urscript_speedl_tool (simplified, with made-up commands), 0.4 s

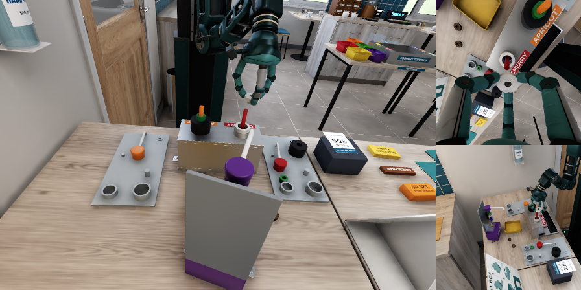R 121 262 555, 1 100 0, -3 0 100, 34, tips 0 -26 152, 22 12 152, -21 12 152. Base. Camera 505, 6 62 78, 100 -10 0

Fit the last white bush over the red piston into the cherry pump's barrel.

speedl(in_tool([0.025, -0.021, 0.011, 0.00, -0.01, 0.11]), a=5)
rq_move(222)
set_thumb([0.000, 0.000, 0.000])
set_index([0.000, 0.000, 0.000])
set_middle([0.000, 0.000, 0.000])
set_base([0.000, 0.000, 0.000])
